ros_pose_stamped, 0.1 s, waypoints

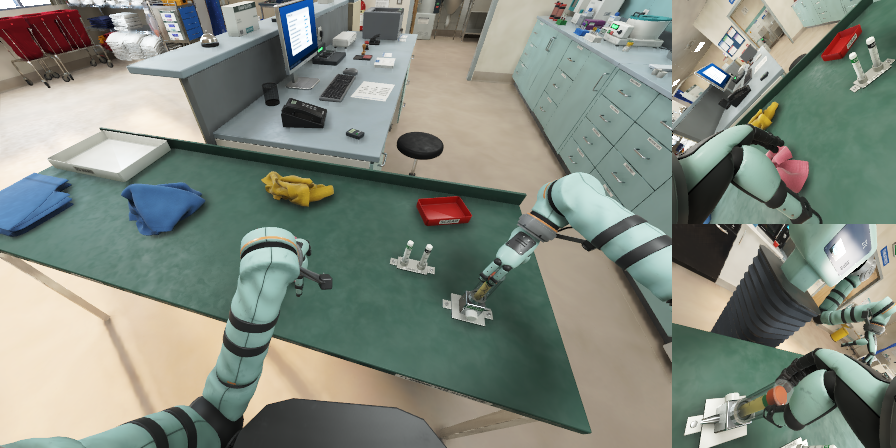R 416 -318 165, 0 1 -100, -56 83 1, 27, tips 12 20 104, 18 59 105, 4 59 105. L 393 99 180, 0 0 -100, -100 0 0, 81, tips 13 10 103, 18 -89 104, 3 -89 105. Base. Camera 100 3 640, 69 6 -72, 7 -100 -1
right_pose: {position: {x: 0.4164, y: -0.3180, z: 0.1648}, orientation: {x: -0.290, y: 0.957, z: 0.005, w: 0.002}}
right_gripper: {position: 0.0266}
right_thumb: {thumb_x: 0.0119, thumb_y: 0.0196, thumb_z: 0.1044}
right_index: {index_x: 0.0177, index_y: 0.0587, index_z: 0.1053}
right_middle: {middle_x: 0.0036, middle_y: 0.0590, middle_z: 0.1049}
left_pose: {position: {x: 0.3929, y: 0.0991, z: 0.1799}, orientation: {x: -0.707, y: 0.707, z: 0.002, w: 0.000}}
left_gripper: {position: 0.0806}
left_thumb: {thumb_x: 0.0128, thumb_y: 0.0103, thumb_z: 0.1033}
left_index: {index_x: 0.0178, index_y: -0.0890, index_z: 0.1043}
left_middle: {middle_x: 0.0034, middle_y: -0.0895, middle_z: 0.1053}
base: {forward: 0.0000, left: 0.0000, turn_left: 0.000}

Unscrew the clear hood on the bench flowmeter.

right_pose: {position: {x: 0.4156, y: -0.3180, z: 0.1644}, orientation: {x: -0.401, y: 0.916, z: 0.000, w: 0.000}}
right_gripper: {position: 0.0118}
right_thumb: {thumb_x: 0.0137, thumb_y: 0.0348, thumb_z: 0.1004}
right_index: {index_x: 0.0177, index_y: 0.0508, index_z: 0.1033}
right_middle: {middle_x: 0.0035, middle_y: 0.0552, middle_z: 0.1040}
left_pose: {position: {x: 0.3924, y: 0.0989, z: 0.1801}, orientation: {x: -0.707, y: 0.707, z: 0.001, w: 0.000}}
base: {forward: 0.0010, left: 0.0006, turn_left: 0.000}
